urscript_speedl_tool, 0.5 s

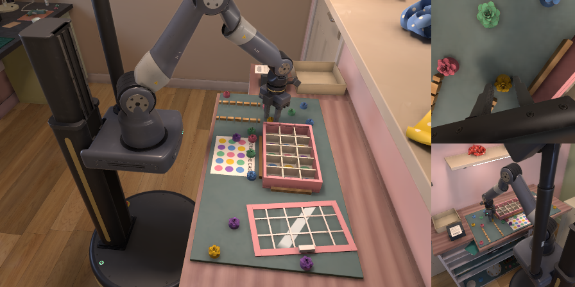R 214 701 948, -1 100 0, 62 0 -78, 38. Base. Camera 734, 0 66 75, 100 0 0

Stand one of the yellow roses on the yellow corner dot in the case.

speedl(in_tool([0.001, 0.000, -0.001, 0.00, 0.00, 0.00]), a=5)
rq_move(195)
set_base([0.000, 0.000, 0.000])
